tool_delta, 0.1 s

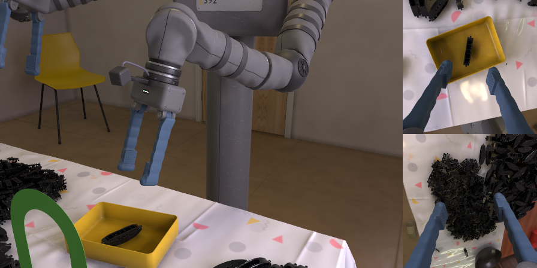R -380 144 787, -16 94 -30, -30 -34 -89, 80. L -114 303 621, -26 94 -22, -66 0 75, 60. Camera 436, 0 35 94, 100 0 0

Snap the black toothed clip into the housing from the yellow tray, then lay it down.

done
